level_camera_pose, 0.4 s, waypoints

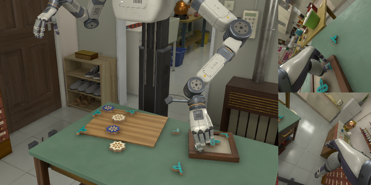R -468 303 1499, 0 100 0, -54 0 -84, 96, tips 15 -12 123, 21 106 124, 4 106 125, -13 107 122, -28 104 102. L 230 593 899, 21 97 -9, 10 7 99, 6, tips 15 -31 125, 16 -62 126, 7 -44 71, -10 -41 65, -22 -39 59. Base. Camera 631, 0 39 92, 100 -1 0
R383576625500600500446500416096t500500500i500500500m500500500r500500500l500500500 L557648475521597491510507599006t500500500i500500500m500500500r500500500l500500500 B500500500

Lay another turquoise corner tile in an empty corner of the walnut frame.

L557648474513599494515504599006m500500503r500501501
